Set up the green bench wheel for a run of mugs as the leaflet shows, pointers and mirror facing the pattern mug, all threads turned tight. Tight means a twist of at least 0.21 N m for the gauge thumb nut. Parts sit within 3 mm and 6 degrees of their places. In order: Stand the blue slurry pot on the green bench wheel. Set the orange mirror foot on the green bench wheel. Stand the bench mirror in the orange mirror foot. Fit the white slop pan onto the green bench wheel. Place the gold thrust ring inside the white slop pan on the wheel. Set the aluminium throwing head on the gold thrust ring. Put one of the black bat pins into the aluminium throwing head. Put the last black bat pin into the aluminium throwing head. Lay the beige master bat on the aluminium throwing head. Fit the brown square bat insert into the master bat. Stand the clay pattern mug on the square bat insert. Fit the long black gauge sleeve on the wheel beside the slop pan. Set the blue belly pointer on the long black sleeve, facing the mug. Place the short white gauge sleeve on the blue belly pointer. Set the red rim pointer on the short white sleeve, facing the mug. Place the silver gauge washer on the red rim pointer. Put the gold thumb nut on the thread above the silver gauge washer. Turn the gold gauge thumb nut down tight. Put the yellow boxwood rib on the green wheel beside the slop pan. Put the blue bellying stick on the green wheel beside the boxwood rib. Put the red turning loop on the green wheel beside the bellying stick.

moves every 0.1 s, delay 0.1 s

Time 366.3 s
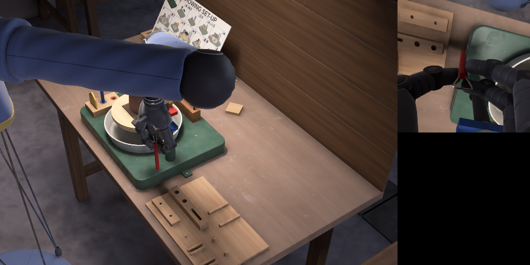C541 R462792575502600500430501572002t500485658i515511660m485507658e503665485

R462477532e508487550
R462478532e506484553
R462478532e504487550
R461477532e501490551
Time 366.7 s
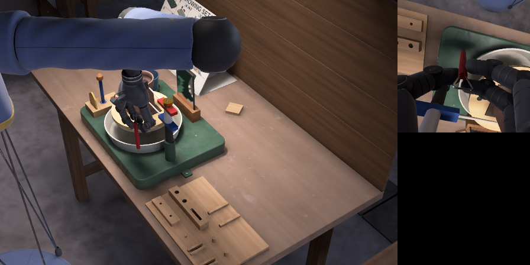C541 R446783589502600500430501572002t500485658i515511660m485507658e506659509

R462478532e499488552
R463478533e496487553
R465479535499499501500e493482555
R471483541e487471559
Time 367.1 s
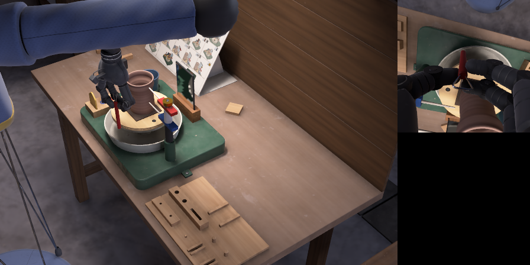C541 R433775602501600499430501571002t500485658i515511660m485507658e504652535

R478487546e485473555
R485492550e486488546
R492496552e489498537
R496498552
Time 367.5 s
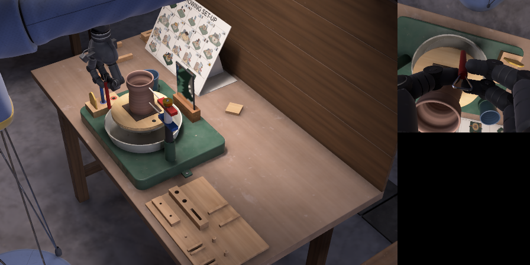C541 R426772623501600499430502571002t500485658i515511660m485507658e497644558

R497499553
R497499553
R497500553501499499500e485502535
R497508550e485507534
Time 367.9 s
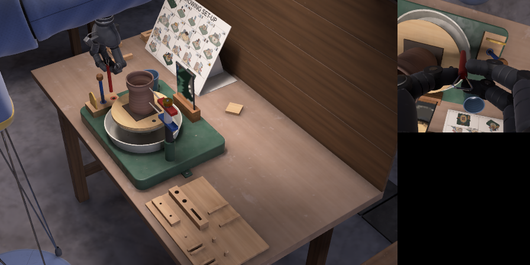C541 R425772646501600498429502571002t500485658i515511660m485507658e491645575

R497519545e487517531
R498534530e490527525
R499544515e494533517
R499542505501500500500
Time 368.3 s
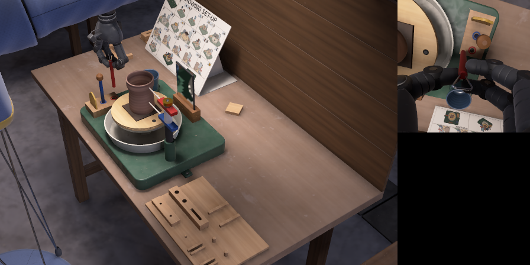C541 R425788660501600498429502571002t500485658i515511660m485507658e486655587

R499534500
R498519499
hold
hold
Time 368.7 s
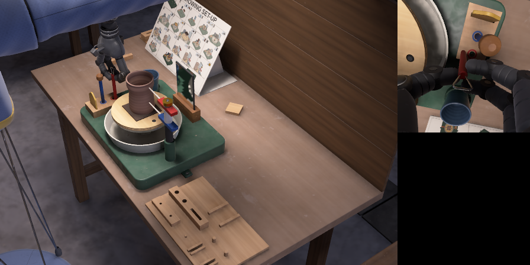C541 R425795660501600499429501571002t500485658i515511660m485507658e486662588

R495501506501501500500
R492503511t500502499i500495497
R492503511501501500500
R494502507
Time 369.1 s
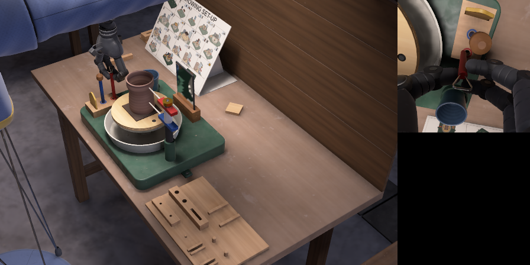C541 R423796664500600500430501571002t500484658i515511660m485507658e484664590

R496502503
R498502500
R499502500
R499503500
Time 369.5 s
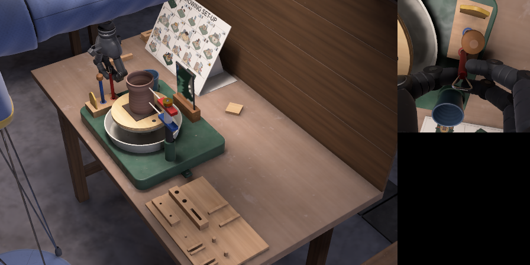C541 R422797664500600500430500572002t500484658i515511660m485507658e484665591

R498505500
R498507500
hold
R499500501
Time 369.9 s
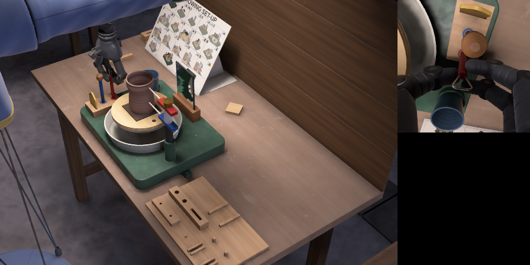C541 R422800664500600500430500572002t500484658i515511660m485507658e484667591

hold
hold
R499508500e499505502
R499516500i500496498e498510503
R498512500t500501500i500499499
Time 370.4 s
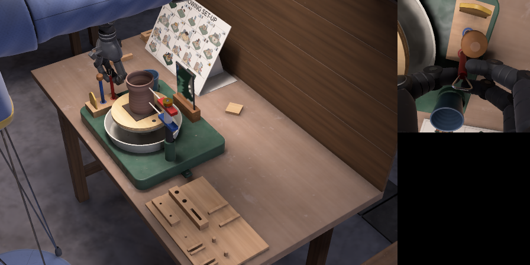C541 R422803664500600500430500572002t500484658i515511660m485507658e483669592

Rt500499500i500501500m500501500
R499500500500501500500t500498500i500502500m500503500
Rt500496500i500503500m500504500
Rt500495500i500505500m500505500
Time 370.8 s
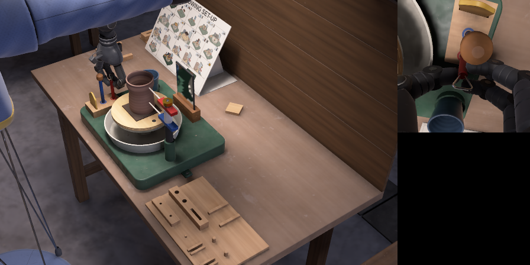C541 R422805665500600500431500572005t500483658i515513660m485509658e483669592

R498499500t500490500i500512500m500514501
Rt500493500i500510500m500513501
Rm500511501
hold
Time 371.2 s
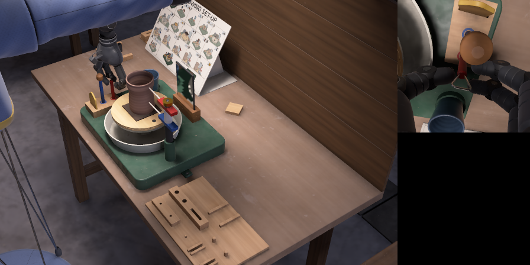C541 R422805664500600500431500572025t500474658i515523660m485521659e483670592

hold
hold
R499497500
R499486500
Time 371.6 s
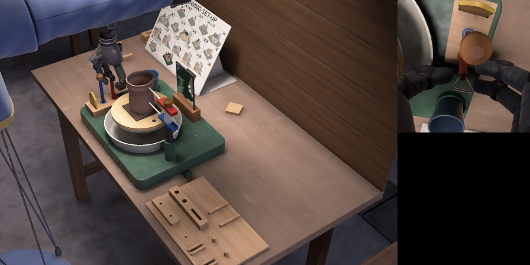C541 R422805664500600500431500572028t500474658i515524660m485524660e483669592

R499472500t500497500i500503500m500504500
R498462500t500489502i500512503m500512503
R497457499t500486507i500514507m500513507e501470496
R494454496t500489508m500510507
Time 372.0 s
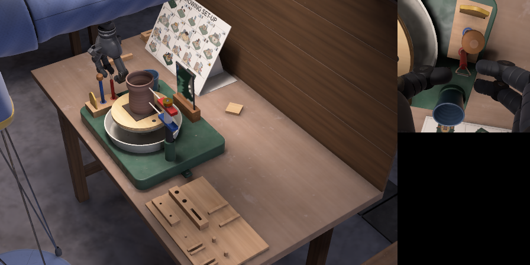C541 R422790664500600501431500572045t500465661i515533663m485533663e484659590

R492453493i500507506m500507507
R491459493
R493469494t500499501i500502502e496471499
R495483497t500497501m500501500e495475501
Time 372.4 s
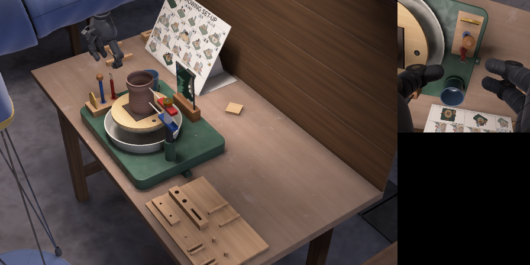C541 R419773661501600501431500572058t500460667i515540669m485540669e484646587

Rt500499500e497490502
R498499501499500500500t500500499
R499499501t500501500
R500499500500499500500t500502498i500496494m500496494
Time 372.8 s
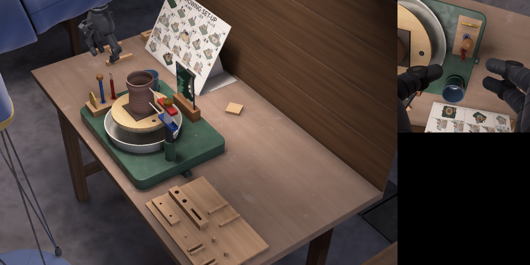C541 R419771661501600500431500572059t500459667i515541669m485540669e483643588

R508498498500495500500t500511492i500488491m500488491
R516496497500490500500m500488492
R524495496500485500500i500490496m500490496
R528494496500483500500
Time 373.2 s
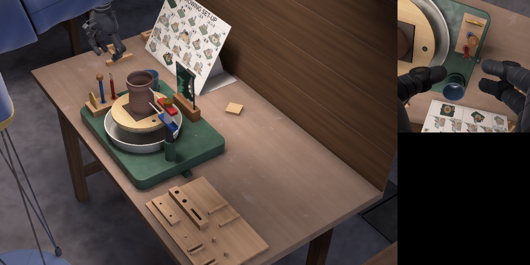C541 R425770660500600500421500562037t500469659i515529661m485529660e486641583

R530493496500482500500t500502499
R530494496500482500500t500502500
R530495495500482499500t500493504
R530496495500483499500t500502500e505490484
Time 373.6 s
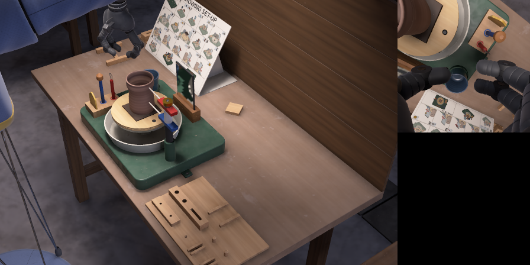C541 R437768658500600500409500541033t500471659i515526660m485526660e489637575

R530496496500483500500e505490484
R530498496500482500500
R530499495500482500500
R530499495500482499500
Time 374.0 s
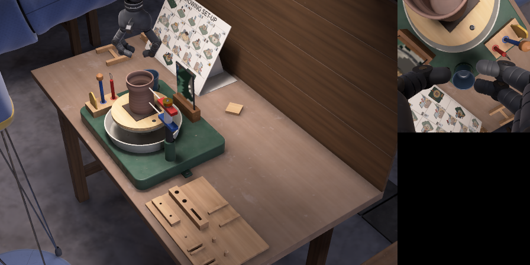C541 R453768656500600500401500512031t500472659i515526660m485526660e492633568

R531498495500482499500
R530499495500482500500
R530500495500482500500e503496489
R530501496500483499500e502494491
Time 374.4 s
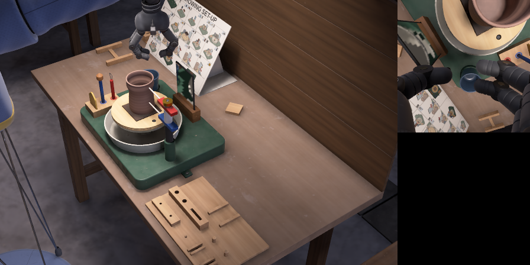C541 R467768653500600500401500485031t500472658i515526660m485526660e493631562

R530502496500483499500e502496492
R529503496500482500500e502499493
R530504496500482500500e502500493
R530504495500483499500e502500494
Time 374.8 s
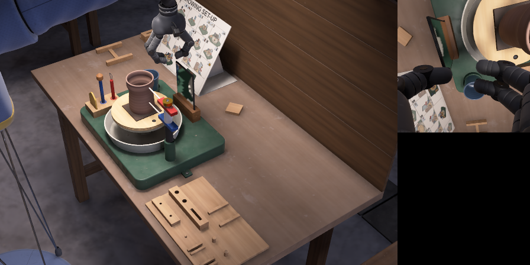C541 R481770652500600500409500459031t500472658i515526660m485526660e494629559

R524503496500485499500e502500495
R518502497500489500500e501501498
R509501499500494500500
R502499500
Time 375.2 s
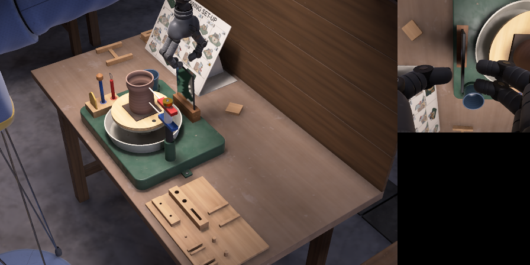C541 R489771650500600500417500444031t500472658i515526660m485526660e494628558

hold
hold
R499488500t500496500i500504500m500504500
R499475500t500490503i500513506m500513506
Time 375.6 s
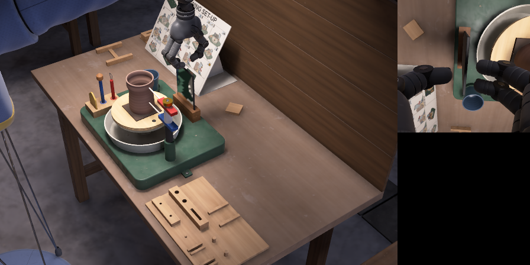C541 R489771650500600500417500444031t500472658i515526660m485526660e494627557

R498464500t500486509i500514509m500514509
R498461500t500490508i500510507
R498465501i500505504e494480495
R498474501t500497502
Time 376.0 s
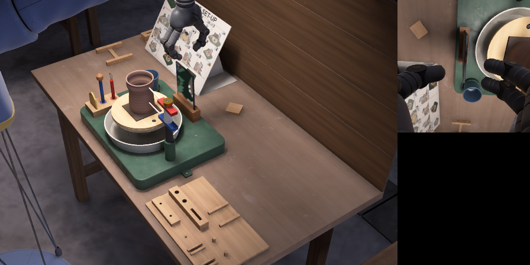C541 R489755650500600500417501444059t500459667i515540669m485540669e492618553

R499485501t500499500
R499495500500500500500
R499499500t500501499
Rt500500501
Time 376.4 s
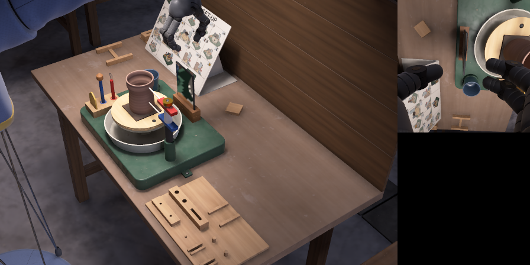C541 R489751650500600500417501444060t500458667i515541669m485540669e491616552

Rt500500501
hold
hold
hold
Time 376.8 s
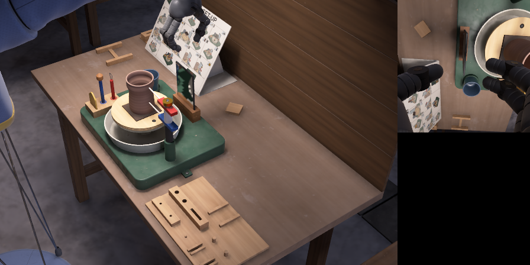C541 R489751650500600500417501444060t500458668i515541669m485540669e491616553

hold
hold
hold
hold
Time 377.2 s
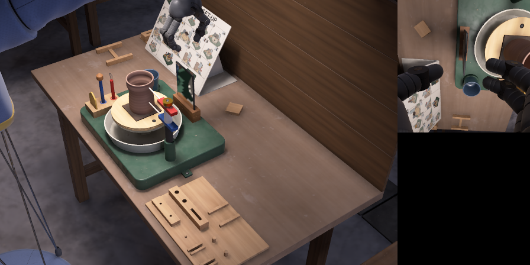C541 R489751650500600500417500444060t500458668i515541669m485540669e491616553

done
